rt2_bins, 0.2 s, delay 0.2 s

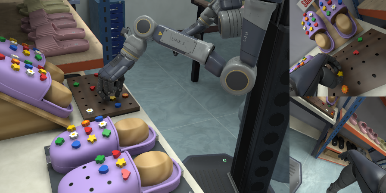R 139 -288 12, 0 0 -100, 100 0 0, 96, tips 15 -12 123, 21 106 124, 4 106 125, -13 107 122, -28 104 102. L 479 100 37, 0 0 -100, -93 -37 0, 20, tips 15 -30 124, 24 -64 125, 6 -64 125, -10 -40 67, -21 -39 60. Base. Camera 456 934 523, -8 -86 -51, -100 9 1

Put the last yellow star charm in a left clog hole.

0 128 128 128 128 128 128 0 128 128 128 128 128 128 128 128 128 128 128 128 128 128 128 128 128 128 128 128 128 223 128 130 128 128 130 128 128 128 128 128 128 128 128 128 128 128 128 128
